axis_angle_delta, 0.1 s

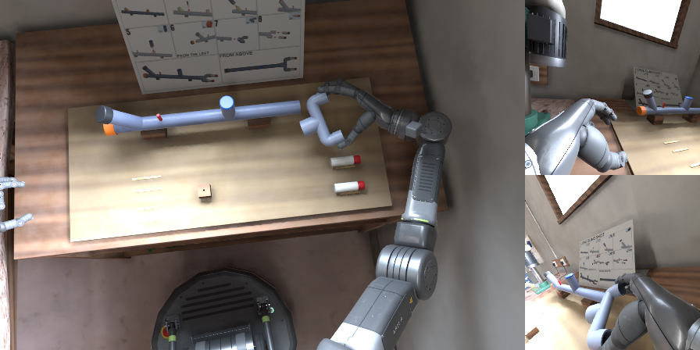R 538 -404 105, -3 87 -48, 97 14 19, 96, tips 16 -20 118, 21 115 119, 4 118 120, -12 109 121, -28 106 101. L 479 307 110, 21 -79 -57, -94 -1 -33, 57, tips 15 -11 124, 24 -83 126, 7 -83 125, -10 -40 66, -21 -39 59. Base. Camera 247 -180 1019, 20 -5 -98, -19 -98 1

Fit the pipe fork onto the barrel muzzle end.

right position: 1.0 -2.3 -1.6; rotation: 0.62 0.50 -0.61 9.9; thumb: -0.1 0.3 0.1; index: -0.2 -0.4 0.2; middle: 0.3 -0.7 0.2; ring: 0.0 0.0 0.0; little: 0.0 0.0 0.0
left position: 0.0 0.0 0.0; gripper: 5.7; thumb: 0.0 0.0 0.0; index: 0.0 0.0 0.0; middle: 0.0 0.0 0.0; ring: 0.0 0.0 0.0; little: 0.0 0.0 0.0
base: 0.0 0.0 0.0
